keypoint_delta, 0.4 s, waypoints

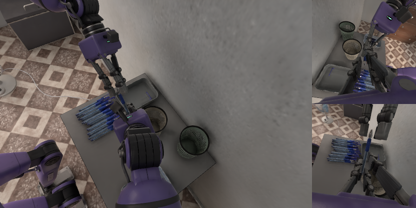R -42 561 252, -19 73 65, 90 -14 42, 9. L -73 501 319, 41 67 -63, -54 -38 -75, 17. Camera 1347, 7 88 47, 100 -8 0

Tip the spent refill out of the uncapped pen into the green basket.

R500500500509499504492501496 L491500492485523517513476484
